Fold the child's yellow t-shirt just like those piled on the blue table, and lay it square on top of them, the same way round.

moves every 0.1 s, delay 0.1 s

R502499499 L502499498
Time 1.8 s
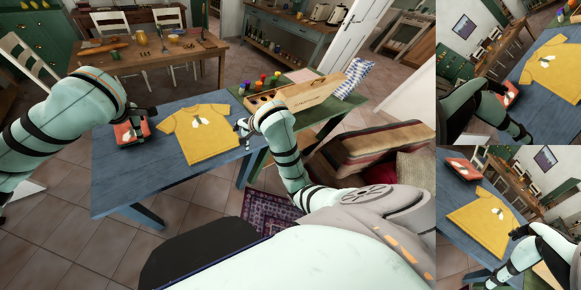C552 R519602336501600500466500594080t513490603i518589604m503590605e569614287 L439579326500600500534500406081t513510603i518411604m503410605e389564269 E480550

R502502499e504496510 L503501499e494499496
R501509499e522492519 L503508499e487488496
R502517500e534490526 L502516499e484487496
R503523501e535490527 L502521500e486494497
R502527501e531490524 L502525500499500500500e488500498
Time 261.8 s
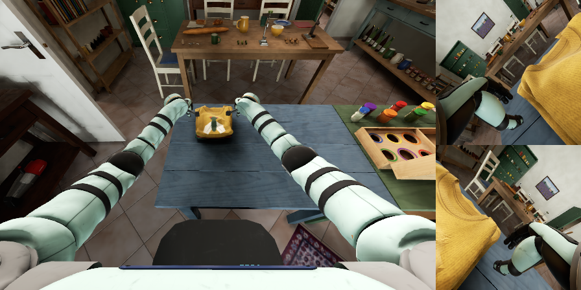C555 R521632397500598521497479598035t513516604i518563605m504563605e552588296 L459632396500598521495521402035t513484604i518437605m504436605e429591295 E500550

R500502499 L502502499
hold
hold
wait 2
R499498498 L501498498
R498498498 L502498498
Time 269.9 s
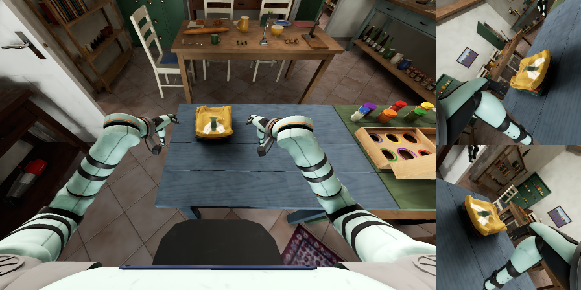C555 R529604337500597524462478590080t513489603i518589604m503590605e584609265 L449605339501597524457522412081t513511603i518410604m503411605e392602264 E500550

hold
hold
hold
hold
hold
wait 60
done
